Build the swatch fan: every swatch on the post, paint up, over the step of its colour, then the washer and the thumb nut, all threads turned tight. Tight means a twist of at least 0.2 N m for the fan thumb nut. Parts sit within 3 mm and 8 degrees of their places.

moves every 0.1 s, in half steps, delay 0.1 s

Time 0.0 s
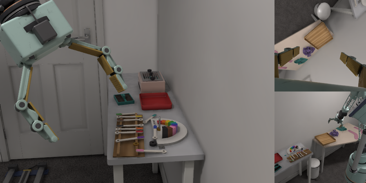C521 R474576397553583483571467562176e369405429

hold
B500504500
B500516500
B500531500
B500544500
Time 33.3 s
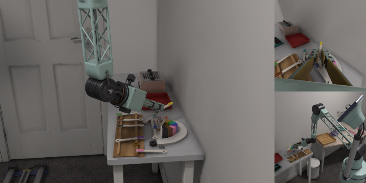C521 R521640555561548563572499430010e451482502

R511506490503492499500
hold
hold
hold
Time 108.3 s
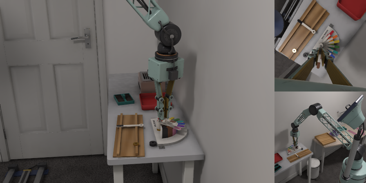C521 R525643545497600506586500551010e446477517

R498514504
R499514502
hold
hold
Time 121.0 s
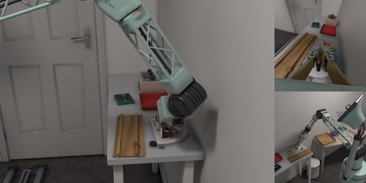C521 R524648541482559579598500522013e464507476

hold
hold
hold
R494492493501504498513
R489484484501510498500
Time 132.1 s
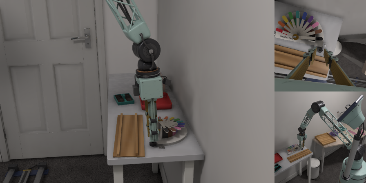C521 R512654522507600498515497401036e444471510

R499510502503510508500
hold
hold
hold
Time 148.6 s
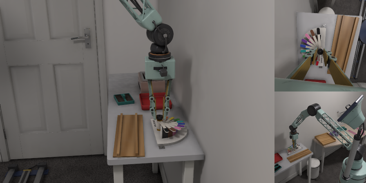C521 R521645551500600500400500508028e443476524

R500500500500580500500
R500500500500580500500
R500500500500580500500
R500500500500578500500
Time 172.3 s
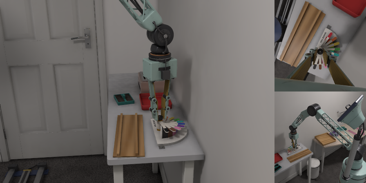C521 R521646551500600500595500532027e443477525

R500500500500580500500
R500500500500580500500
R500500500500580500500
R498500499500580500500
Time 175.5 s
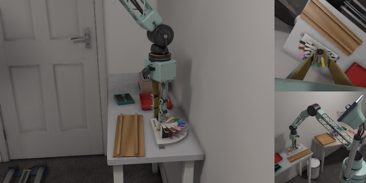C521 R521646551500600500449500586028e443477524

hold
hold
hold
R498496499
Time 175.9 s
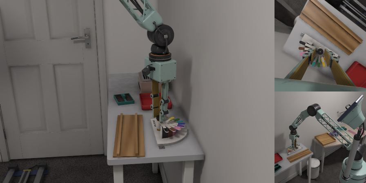C521 R521646551500600500452500588041e443477524

R498482499500500500500
R494460498500496500500
R479432493500488500500
R462416488500480500500
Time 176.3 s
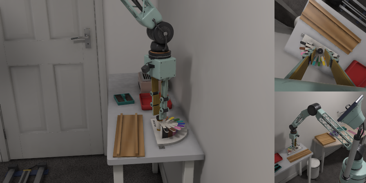C521 R521642551500600500452500588041e442474524

R443414482500476500500
R435430479499474502500
R443452482498478504500
R460472487498486504500
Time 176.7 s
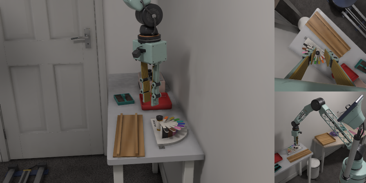C521 R510625547502600501438501578041e430456520

R481490494
hold
hold
hold
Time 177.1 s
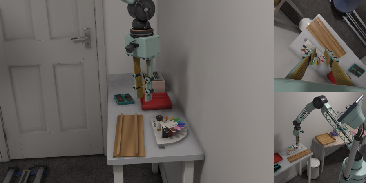C521 R505621545501600500433501574041e426451519

hold
hold
hold
hold
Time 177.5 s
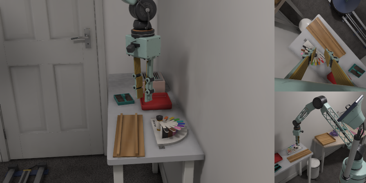C521 R505621545500600500433500574041e427452519

hold
hold
hold
hold
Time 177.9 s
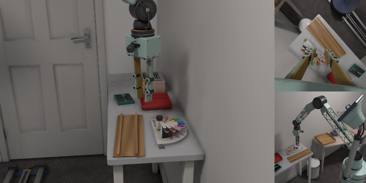C521 R505621545500600500433500574041e427452519

hold
hold
hold
hold
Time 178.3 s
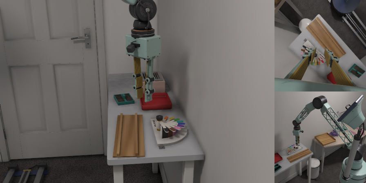C521 R505621545500600500433500574041e427452519

done
